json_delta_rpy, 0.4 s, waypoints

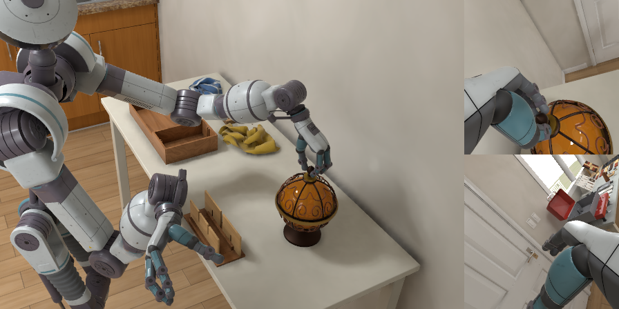R 489 -588 479, 69 -68 -25, -70 -72 0, 119, tips 21 -14 152, 30 130 154, 6 130 155. L 831 32 298, 1 0 -100, -77 63 0, 18, tips 22 -40 152, 34 -78 154, 9 -79 154. Base. Camera 558 -1369 1379, 1 80 -59, 100 1 2

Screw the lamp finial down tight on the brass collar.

{"right": {"position": {"x": 0.6, "y": -0.1, "z": 0.1}, "thumb": {"thumb_x": -0.1, "thumb_y": 0.0, "thumb_z": 0.0}}, "left": {"position": {"x": 1.1, "y": 1.0, "z": -1.1}, "rotation": {"roll": -0.4, "pitch": 0.1, "yaw": -24.3}, "thumb": {"thumb_x": 0.0, "thumb_y": 0.5, "thumb_z": -0.2}, "index": {"index_x": 0.5, "index_y": -0.7, "index_z": -0.1}, "middle": {"middle_x": 0.4, "middle_y": -0.6, "middle_z": -0.1}}, "base": {"forward": 0.1, "left": -0.1, "turn_left": 0.0}}
